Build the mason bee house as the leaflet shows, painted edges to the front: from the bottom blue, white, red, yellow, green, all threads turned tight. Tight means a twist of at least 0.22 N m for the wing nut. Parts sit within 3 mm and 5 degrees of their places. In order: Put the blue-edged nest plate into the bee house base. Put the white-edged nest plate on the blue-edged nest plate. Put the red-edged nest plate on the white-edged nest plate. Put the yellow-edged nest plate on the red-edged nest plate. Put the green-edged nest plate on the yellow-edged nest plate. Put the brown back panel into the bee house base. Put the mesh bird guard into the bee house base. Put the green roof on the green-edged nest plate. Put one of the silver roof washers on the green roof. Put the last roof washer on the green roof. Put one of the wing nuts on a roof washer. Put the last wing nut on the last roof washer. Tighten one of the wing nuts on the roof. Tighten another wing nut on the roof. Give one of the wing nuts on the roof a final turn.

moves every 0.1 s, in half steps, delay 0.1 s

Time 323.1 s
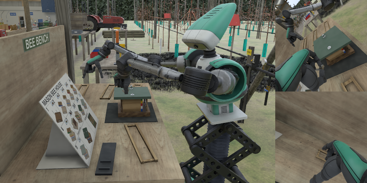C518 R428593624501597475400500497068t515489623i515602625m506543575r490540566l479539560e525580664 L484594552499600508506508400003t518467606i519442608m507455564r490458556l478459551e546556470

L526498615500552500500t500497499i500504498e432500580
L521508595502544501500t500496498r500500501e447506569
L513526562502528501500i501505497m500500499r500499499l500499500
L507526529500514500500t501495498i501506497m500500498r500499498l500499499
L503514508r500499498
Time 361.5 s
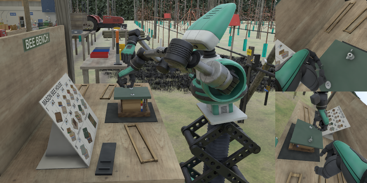C518 R486579636500600500465500406021t515522625i515572626m506543574r490540566l479539559e546587687 L481594578500600500595500469002t518466606i518442608m506456564r491459557l479459552e539536491

L503404497500564500500e509510473
L503406497500568500500e498518484
L509414493500568500500r500498499e496518488
L521428487500566500500
L527472481500566500500
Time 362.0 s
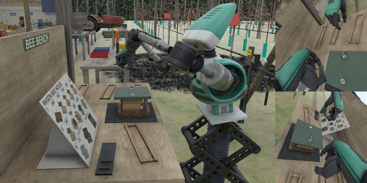C518 R486579636500600500465500406021t515522625i515572626m506543574r490540566l479539559e546587687 L483569577500600500561500421003t518466606i518442608m506455562r490457556l478458551e540539486

L528528479500568500500
L520570484500568500500e482558486
L508590492500566500500
L503594497500564500500
L503594499500562500500
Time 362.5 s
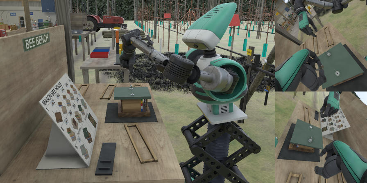C518 R486579636500600500465500406021t515522625i515572626m506543574r490540566l479539559e546587687 L488582573500600500503500400003t518466606i518442608m506455562r490457555l478458551e534555485

L502582501499548502500e480544518
L502568501499528502500e490528509
L501542498500512500500
R503498499 L501516498500504500500
L502502501
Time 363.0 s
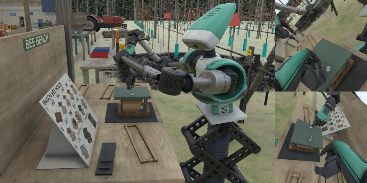C518 R486579636500600500465500406021t515522625i515572626m506543574r490540566l479539559e546587687 L489599573500600500473500404003t518466606i518442608m506455562r490457555l478458551e531563487

hold
hold
L502504501505500504500
L508514501511500509500
L511518500513500510500
